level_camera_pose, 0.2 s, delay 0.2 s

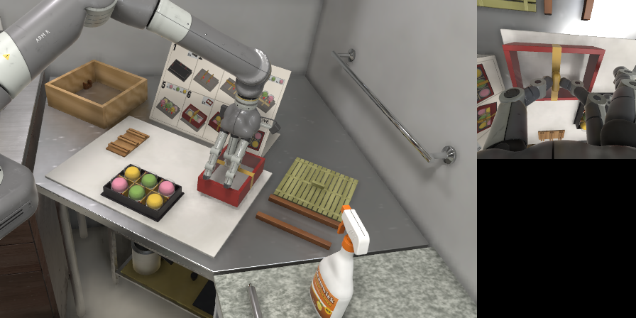R 82 743 936, -4 100 -8, -42 -9 -90, 10, tips 0 -19 175, 30 109 169, 0 15 176, -30 109 169. Camera 845, 8 62 78, 99 -12 0
R520686484496600492458491410010t500500500i500500500m500500500r500500500

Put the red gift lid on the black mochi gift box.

R513674482497600491476491403000t500512496i500489506m500483493r500491505
